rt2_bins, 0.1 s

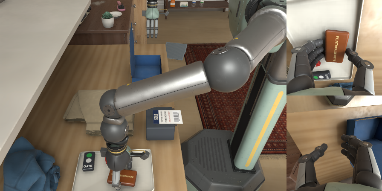R 498 -287 146, -2 26 -97, -9 96 26, 36, tips 0 -28 145, 23 27 147, 0 26 147, -23 26 147. L 525 559 22, 1 0 -100, 1 100 0, 60, tips 0 40 145, 23 -38 147, 0 -38 147, -23 -37 147. Base. Camera 387 973 721, 10 -76 -64, -99 -12 -1

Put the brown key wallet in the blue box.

0 128 128 128 128 128 128 181 128 128 128 128 128 128 128 128 128 128 128 128 128 128 128 128 128 128 151 128 126 128 128 130 128 128 130 128 128 129 128 128 128 128
